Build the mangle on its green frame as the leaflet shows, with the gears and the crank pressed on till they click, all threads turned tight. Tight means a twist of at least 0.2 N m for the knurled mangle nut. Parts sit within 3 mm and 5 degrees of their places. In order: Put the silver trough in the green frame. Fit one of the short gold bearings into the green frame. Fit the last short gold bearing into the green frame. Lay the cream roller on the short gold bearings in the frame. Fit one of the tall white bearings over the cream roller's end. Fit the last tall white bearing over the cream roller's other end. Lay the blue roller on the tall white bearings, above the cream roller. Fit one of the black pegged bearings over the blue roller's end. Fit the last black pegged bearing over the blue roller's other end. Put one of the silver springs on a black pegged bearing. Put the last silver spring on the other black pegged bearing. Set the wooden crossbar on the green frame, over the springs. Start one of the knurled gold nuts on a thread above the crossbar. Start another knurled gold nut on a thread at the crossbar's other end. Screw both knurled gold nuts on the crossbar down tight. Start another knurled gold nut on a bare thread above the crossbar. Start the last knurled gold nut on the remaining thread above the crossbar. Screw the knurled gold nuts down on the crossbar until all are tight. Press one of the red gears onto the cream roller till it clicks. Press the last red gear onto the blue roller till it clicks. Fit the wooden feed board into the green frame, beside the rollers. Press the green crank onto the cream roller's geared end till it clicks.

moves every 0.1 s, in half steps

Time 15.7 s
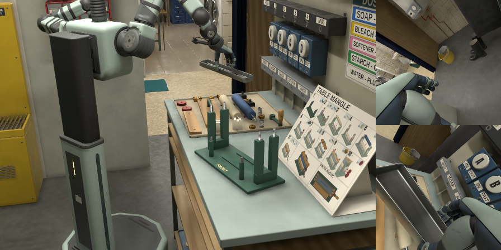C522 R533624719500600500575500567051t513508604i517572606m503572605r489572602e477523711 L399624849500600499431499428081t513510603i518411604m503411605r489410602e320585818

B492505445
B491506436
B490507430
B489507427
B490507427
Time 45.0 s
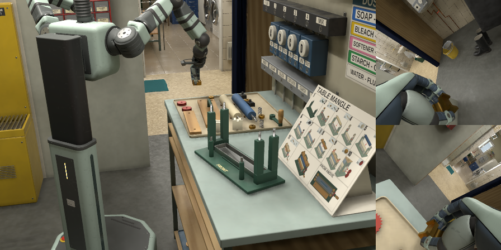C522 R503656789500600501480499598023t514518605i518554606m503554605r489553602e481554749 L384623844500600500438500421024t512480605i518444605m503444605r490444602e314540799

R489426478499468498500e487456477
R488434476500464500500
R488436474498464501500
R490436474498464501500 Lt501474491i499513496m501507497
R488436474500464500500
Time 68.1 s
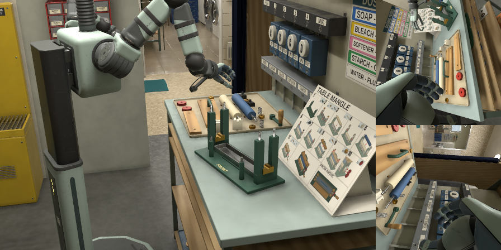C522 R535624669571568516505472596040t512513605i518566605m503566605r490566602e489537628 L428624780528592526419509558040t512487604i518434606m504435605r489434602e382524752

B523565498
B522562498
B521560498
B521557498
B519552498
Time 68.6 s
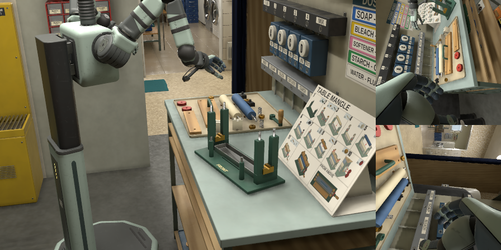C522 R529624702572568516506472596040t512513605i518566605m503566605r490566602e482537661 L422624814529592526419509558040t512487604i518434606m504435605r489434602e376524787

B517547498
B515543499
B513537499
B511531499
B509524499
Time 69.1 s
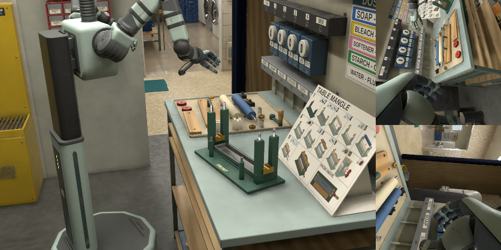C522 R525624723572568515506472596040t512513605i518566605m503566605r490566602e477537684 L418624835529592525420509559040t512487604i518434606m504435605r489434602e372524810

B507518500
B504510500
hold
hold
hold
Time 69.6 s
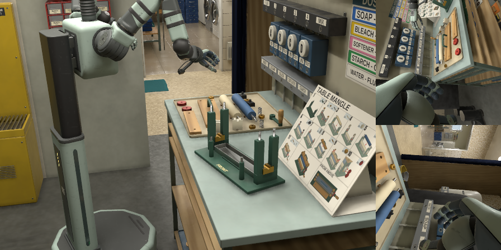C522 R524624726572568515506472596040t512513605i518566605m503566605r490566602e477537689 L418623838529592526420509559040t512487604i518434606m503435605r489434602e372524815

hold
hold
hold
hold
hold
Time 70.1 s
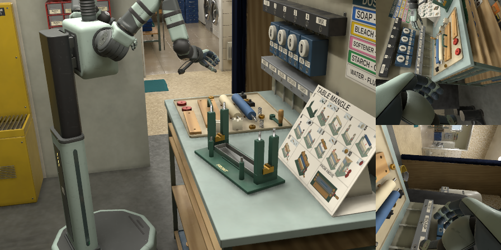C522 R525624726572568515506472596040t512513605i518566605m503566605r490566602e477537689 L418624838529592526420509559040t512487604i518434606m504435605r489434602e372524815

R503508503503506503500t500498500i500502500m500502500r500502500
R507518508509514508500t500494500i500505500m500506500r500506500
R511526515512522511500t500494500i500506500m500506500r500506500
R514532517515528514500t500495500
R514534519517530516500
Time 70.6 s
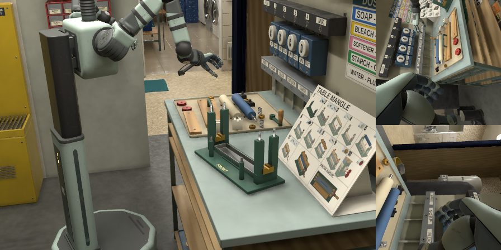C522 R527629729568573511523465591051t512508605i518572605m503571605r490572602e479540693 L418624838529592526420509559040t512487604i518434606m503435605r489434602e372524815

R515534521517530516500
R515536521517530516500
R515536521518532517500
R516536518518532517500
R516534518517530516500
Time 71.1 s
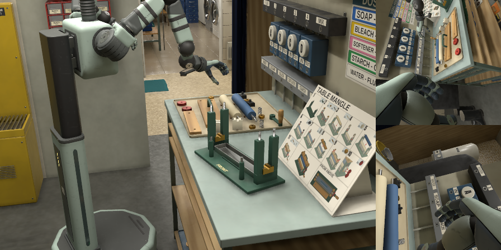C522 R532640735557582505555457572053t512507605i518572605m503572605r490572602e479543706 L418624838529592526420509559040t512487604i518434606m504435605r489434602e372524815

R514534519515530516500
R516534518515532516500
R517534516517532516500
R517534516517532516500
R517534516517532516500
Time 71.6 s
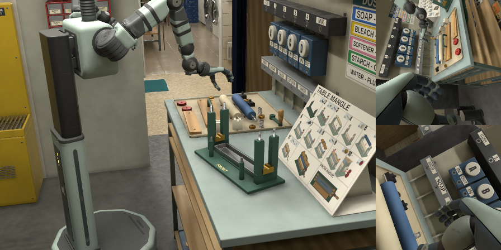C522 R536649740546589504578458546053t512507605i518572605m503572605r490572602e483549708 L418624838529592526420509559040t512487604i518434606m504435605r489434602e372524815

R517534516515532516500
R517534516515530516500
R517532514515528514500
R512526511512524513500
R508520506509518510500
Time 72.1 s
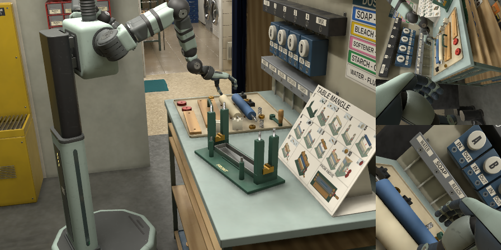C522 R540657744534594506592465519053t512507605i518572605m503572605r490572602e488558709 L418624838529592526420509559040t512487604i518434606m504435605r489434602e372524815

R503510503
hold
hold
hold
R499520503
R499540509
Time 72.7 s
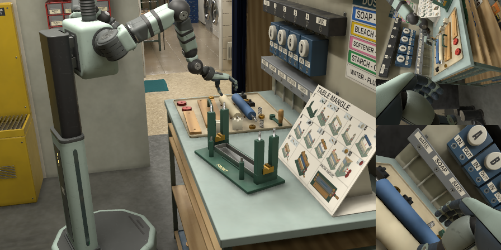C522 R541659745534594506592466517053t512507605i518572605m503572605r490572602e489561710 L418624838529592526420509559040t512487604i518434606m504435605r489434602e372524815

R500560513
R503570516
R507568510
R512554505
R511538501
